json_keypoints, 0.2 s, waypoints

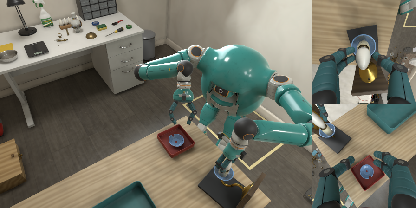R 507 -59 232, 51 34 -79, 54 -84 0, 45, tips 0 -32 145, 12 31 147, -12 31 147. L 554 193 185, 0 0 -100, -93 36 0, 42, tips 0 30 145, 12 -29 147, -12 -29 146. Base. Camera 1078 207 968, -57 -41 -71, -59 80 1
{"right": {"points": [445.0, -99.1, 326.5, 489.1, -31.4, 231.9, 524.5, -86.1, 231.7], "thumb": [0.0, -31.6, 145.4], "index": [11.5, 30.6, 146.9], "middle": [-11.5, 30.7, 146.6]}, "left": {"points": [554.3, 193.0, 305.3, 525.0, 204.0, 185.5, 582.6, 181.9, 185.2], "thumb": [0.0, 29.5, 145.5], "index": [11.5, -29.3, 146.8], "middle": [-11.5, -29.3, 146.4]}, "base": [0.0, 0.0, 0.000]}

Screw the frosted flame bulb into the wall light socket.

{"right": {"points": [445.0, -99.2, 326.7, 489.0, -31.5, 232.2, 524.5, -86.2, 232.0], "thumb": [0.0, -31.0, 145.4], "index": [11.5, 30.7, 146.8]}, "left": {"points": [553.9, 192.7, 305.5, 522.8, 190.4, 185.5, 584.7, 195.4, 185.5], "thumb": [0.0, 29.1, 145.4], "index": [11.5, -29.4, 146.7], "middle": [-11.5, -30.0, 146.8]}, "base": [-0.1, -0.1, 0.000]}
